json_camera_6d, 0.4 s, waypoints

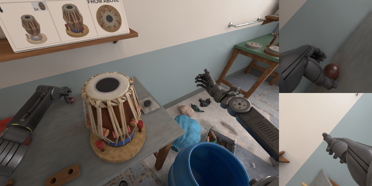R 271 -62 578, -91 -28 30, 41 -62 66, 0, tips 54 80 67, 19 68 88, 4 70 93, -11 66 89, -27 57 76. L -438 30 739, -4 61 79, 25 77 -59, 65, tips 12 0 105, 18 -78 105, 3 -78 105, -10 -79 102, -23 -79 90. Base. Head -14 43. Camera 1290, 0 -73 -68
{"right": {"position": [0.271, -0.062, 0.578], "rotation": [-0.004, -0.730, -0.683, 0.413, -0.623, 0.664], "gripper": 0.000, "thumb": [0.054, 0.080, 0.067], "index": [0.019, 0.068, 0.088], "middle": [0.004, 0.070, 0.093], "ring": [-0.011, 0.066, 0.089], "little": [-0.027, 0.057, 0.076]}, "left": {"position": [-0.438, 0.030, 0.739], "rotation": [0.967, -0.177, 0.186, 0.253, 0.769, -0.587], "gripper": 0.065, "thumb": [0.012, 0.000, 0.105], "index": [0.018, -0.078, 0.105], "middle": [0.003, -0.078, 0.105], "ring": [-0.010, -0.079, 0.102], "little": [-0.023, -0.079, 0.090]}, "base": [0.000, 0.000, 0.000], "head": [-0.245, 0.748]}

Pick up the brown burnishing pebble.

{"right": {"position": [0.271, -0.062, 0.578], "rotation": [-0.005, -0.730, -0.684, 0.412, -0.624, 0.664], "gripper": 0.000, "thumb": [0.053, 0.080, 0.067], "index": [0.020, 0.067, 0.088], "middle": [0.004, 0.071, 0.093], "ring": [-0.011, 0.066, 0.089], "little": [-0.027, 0.057, 0.076]}, "left": {"position": [-0.440, 0.043, 0.753], "rotation": [0.967, -0.173, 0.185, 0.251, 0.754, -0.607], "gripper": 0.063, "thumb": [0.012, -0.001, 0.105], "index": [0.018, -0.078, 0.105], "middle": [0.003, -0.077, 0.105], "ring": [-0.010, -0.079, 0.102], "little": [-0.023, -0.080, 0.090]}, "base": [0.000, 0.000, 0.000], "head": [-0.246, 0.747]}
